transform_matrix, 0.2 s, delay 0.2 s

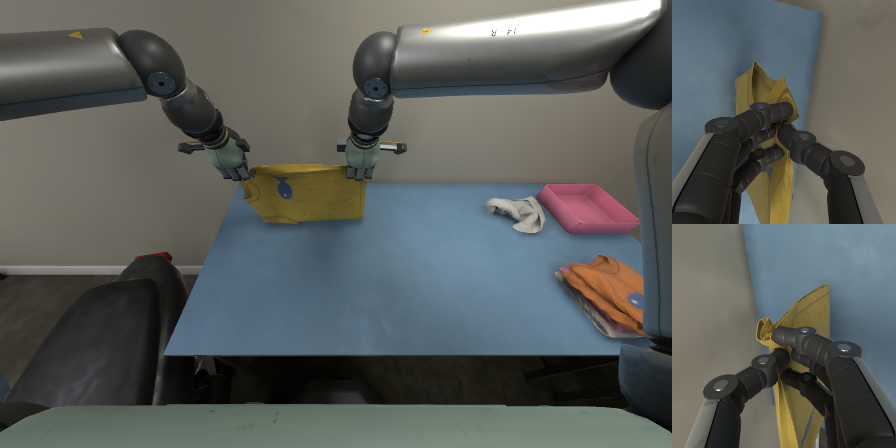R 649 -57 240, 49 0 -87, -87 0 -49, 0, tips 0 -4 143, 23 0 143, 0 13 148, -23 2 144. L 648 253 240, 49 1 -87, 87 0 49, 0, tips 0 3 142, 23 -1 144, 0 -14 147, -23 -5 145. Base. Head 0 49. Camera 134 1 601, 66 0 -75, 0 -100 0
right matrix: -0.003 -0.869 0.495 0.649 -1.000 0.004 0.002 -0.057 -0.004 -0.495 -0.869 0.240; gripper: 0.000; thumb: 0.000 -0.004 0.143; index: 0.023 0.000 0.143; middle: 0.000 0.013 0.148; ring: -0.023 0.002 0.144
left matrix: -0.007 0.869 0.495 0.648 1.000 0.004 0.007 0.253 0.004 0.495 -0.869 0.240; gripper: 0.000; thumb: 0.000 0.003 0.142; index: 0.023 -0.001 0.144; middle: 0.000 -0.014 0.147; ring: -0.023 -0.005 0.145
base: 0.000 0.000 0.000
head: 0.002 0.849

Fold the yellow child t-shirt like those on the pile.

right matrix: -0.002 -0.863 0.505 0.615 -1.000 0.004 0.002 -0.058 -0.003 -0.505 -0.863 0.200; thumb: 0.000 0.007 0.137; middle: 0.000 -0.001 0.143; ring: -0.023 0.000 0.143
left matrix: -0.008 0.858 0.514 0.613 1.000 0.005 0.006 0.252 0.003 0.514 -0.858 0.199; thumb: 0.000 -0.007 0.137; index: 0.023 -0.002 0.144; middle: 0.000 -0.001 0.142; ring: -0.023 -0.002 0.144
head: 0.005 0.850
